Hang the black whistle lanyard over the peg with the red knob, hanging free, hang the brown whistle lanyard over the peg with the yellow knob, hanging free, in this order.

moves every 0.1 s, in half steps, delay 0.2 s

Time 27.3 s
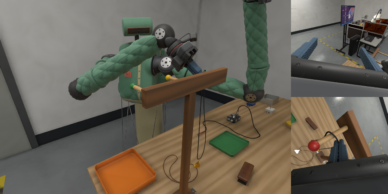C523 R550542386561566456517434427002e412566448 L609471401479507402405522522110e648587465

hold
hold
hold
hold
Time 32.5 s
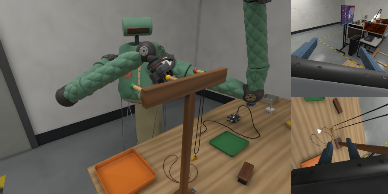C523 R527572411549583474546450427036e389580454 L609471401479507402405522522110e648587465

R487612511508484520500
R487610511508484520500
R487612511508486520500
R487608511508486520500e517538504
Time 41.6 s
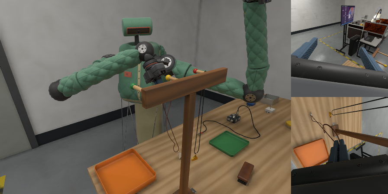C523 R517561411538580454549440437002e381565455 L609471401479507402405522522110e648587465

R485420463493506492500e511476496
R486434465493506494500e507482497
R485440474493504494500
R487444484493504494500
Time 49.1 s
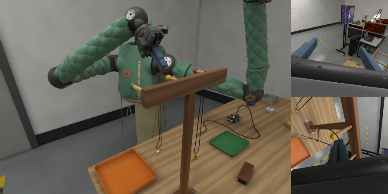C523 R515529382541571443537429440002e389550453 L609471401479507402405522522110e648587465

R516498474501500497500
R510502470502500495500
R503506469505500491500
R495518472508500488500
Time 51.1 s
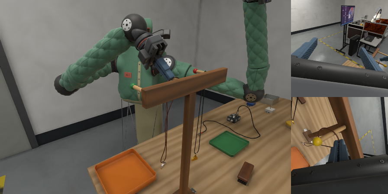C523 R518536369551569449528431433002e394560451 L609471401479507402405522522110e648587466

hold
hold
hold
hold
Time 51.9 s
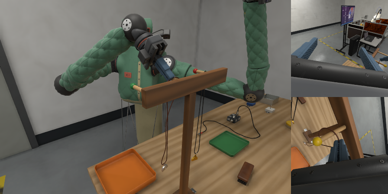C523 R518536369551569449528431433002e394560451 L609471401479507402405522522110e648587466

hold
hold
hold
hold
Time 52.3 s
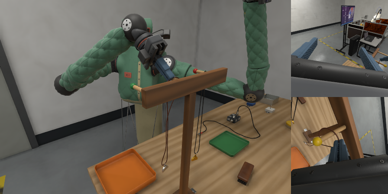C523 R518536369551569449528431433002e394560451 L609471401479507402405522522110e648587466

hold
hold
hold
hold
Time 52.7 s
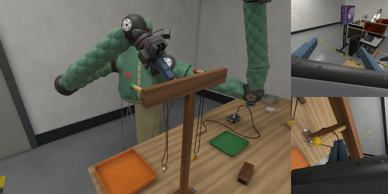C523 R518536369551569449528431433002e394560451 L609471401479507402405522522110e648587466

hold
hold
hold
hold
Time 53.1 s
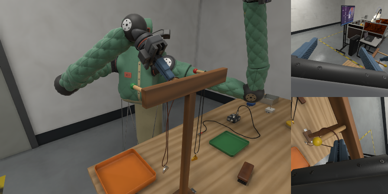C523 R518536369551569449528431433002e394560451 L609471401479507402405522522110e648587466

hold
hold
hold
hold
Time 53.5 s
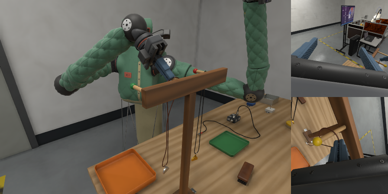C523 R518536369551569449528431433002e394560451 L609471401479507402405522522110e648587466

hold
R499496503500500500512
hold
hold
hold
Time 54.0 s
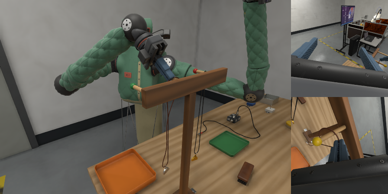C523 R518536369551569449528431433012e394560451 L609471401479507402405522522110e648587466

hold
R493490509
R484478519500500500540
R472468533500500500540
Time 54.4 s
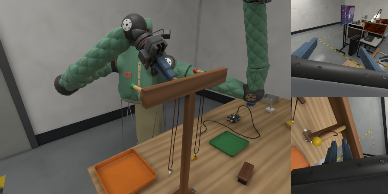C523 R518535369551569449528431433014e394559451 L609471401479507402405522522110e648587466

R462462545500500500535
R453466560
R447472573
R444478580e450514515
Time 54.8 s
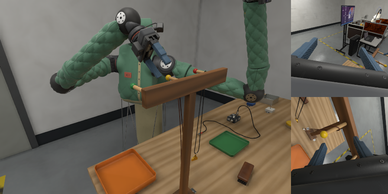C523 R510529378551569449528431433070e385557453 L609471401479507402405522522110e648587466

R443482583
R447484577
R455488565
R467490552
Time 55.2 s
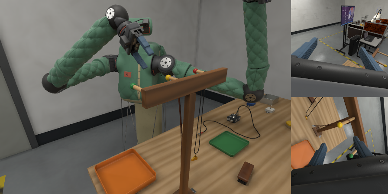C523 R498525395551569449527431433070e372558458 L608471401479507402405522522110e648587465

R478492537
R487494522
hold
hold
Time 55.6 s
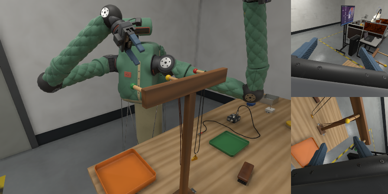C523 R493524403551569449528431433070e367558460 L609471401479507402405522522110e648587465

hold
hold
R498496505
hold
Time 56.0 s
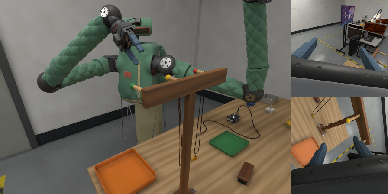C523 R493524403551570450528431433070e367558460 L609471401479507402405522522110e648587465

hold
hold
hold
hold
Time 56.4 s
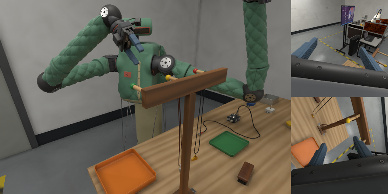C523 R493524403551570450528431433070e367558460 L609471401479507402405522522110e648587465

hold
hold
hold
hold
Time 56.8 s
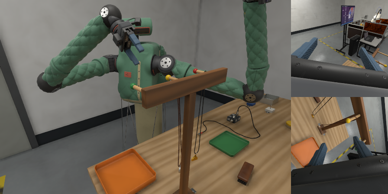C523 R493524403551570450528431433070e367558460 L609471401479507402405522522110e648587465

hold
hold
hold
hold
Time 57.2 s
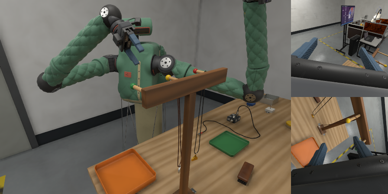C523 R493524403551570450528431433070e367558460 L609471401479507402405522522110e648587465

hold
hold
hold
hold
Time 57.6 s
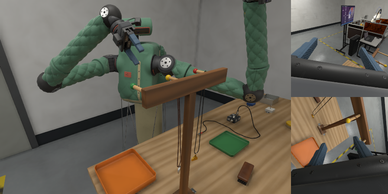C523 R493524403551570450528431433070e367558460 L609471401479507402405522522110e648587465

hold
hold
hold
hold
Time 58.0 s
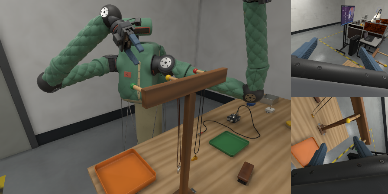C523 R493524403551570450528431433070e367558460 L609471401479507402405522522110e648587465

hold
hold
hold
hold
hold
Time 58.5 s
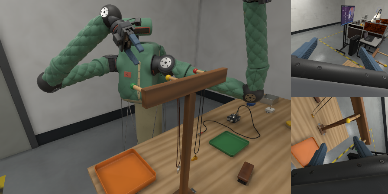C523 R493524403551570450528431433070e367558460 L609471401479507402405522522110e648587465

hold
hold
hold
hold
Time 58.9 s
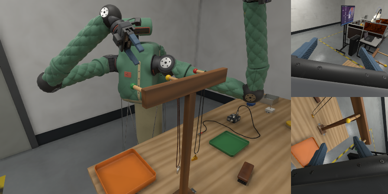C523 R493524403551570450528431433070e367558460 L609471401479507402405522522110e648587465

done
